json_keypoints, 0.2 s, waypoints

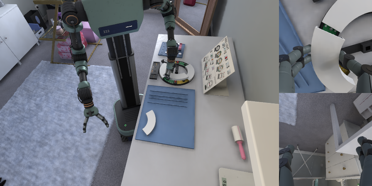R 469 -290 137, 55 0 -83, 0 100 0, 126, tips 0 -75 146, 12 74 147, -12 74 147. L 125 350 82, 1 -1 -100, -66 75 -1, 51, tips 0 34 145, 12 -34 146, -12 -34 147. Base. Camera 1085 -78 1121, -63 10 -77, 25 96 -8
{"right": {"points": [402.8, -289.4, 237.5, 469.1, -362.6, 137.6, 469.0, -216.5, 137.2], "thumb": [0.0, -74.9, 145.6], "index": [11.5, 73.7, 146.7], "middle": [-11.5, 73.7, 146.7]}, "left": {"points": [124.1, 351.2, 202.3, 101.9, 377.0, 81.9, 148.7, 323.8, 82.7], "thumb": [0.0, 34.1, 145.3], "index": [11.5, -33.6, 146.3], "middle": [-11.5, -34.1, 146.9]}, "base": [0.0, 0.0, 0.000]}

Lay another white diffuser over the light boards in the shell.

{"right": {"points": [404.0, -290.6, 237.1, 469.9, -363.2, 136.5, 470.1, -217.1, 137.3], "index": [11.5, 73.6, 146.8], "middle": [-11.5, 73.6, 146.8]}, "left": {"points": [124.4, 350.2, 188.9, 109.3, 372.8, 68.8, 145.8, 330.5, 69.2], "thumb": [0.0, 13.3, 140.3], "index": [11.5, -17.7, 143.3], "middle": [-11.5, -17.4, 143.8]}, "base": [0.4, -0.2, 0.000]}
